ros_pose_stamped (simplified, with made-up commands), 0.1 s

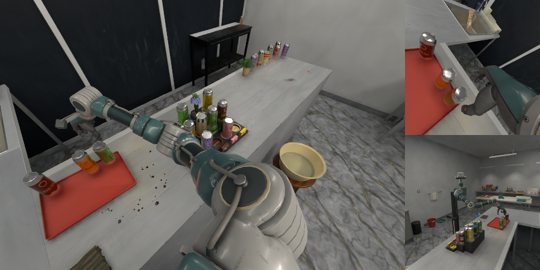R 736 -225 219, 0 0 -100, 98 18 0, 69, tips 15 5 124, 23 89 126, 6 89 125, -10 40 66, -22 39 59. Base. Head -60 47. Camera 95 -73 713, 34 -59 -74, -87 -50 0
pose: {position: {x: 0.7363, y: -0.2250, z: 0.2189}, orientation: {x: -0.641, y: -0.767, z: 0.000, w: 0.001}}
gripper: {position: 0.0694}
thumb: {thumb_x: 0.0149, thumb_y: 0.0046, thumb_z: 0.1245}
index: {index_x: 0.0233, index_y: 0.0890, index_z: 0.1257}
middle: {middle_x: 0.0060, middle_y: 0.0890, middle_z: 0.1253}
ring: {ring_x: -0.0100, ring_y: 0.0402, ring_z: 0.0663}
little: {little_x: -0.0216, little_y: 0.0394, little_z: 0.0593}
base: {forward: 0.0000, left: 0.0000, turn_left: 0.000}
head: {pan: -1.048, tilt: 0.824}

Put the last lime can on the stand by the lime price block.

pose: {position: {x: 0.7380, y: -0.2269, z: 0.1918}, orientation: {x: -0.641, y: -0.767, z: 0.000, w: 0.001}}
gripper: {position: 0.0698}
thumb: {thumb_x: 0.0155, thumb_y: 0.0047, thumb_z: 0.1244}
index: {index_x: 0.0233, index_y: 0.0891, index_z: 0.1257}
middle: {middle_x: 0.0059, middle_y: 0.0892, middle_z: 0.1253}
ring: {ring_x: -0.0101, ring_y: 0.0403, ring_z: 0.0658}
little: {little_x: -0.0213, little_y: 0.0395, little_z: 0.0588}
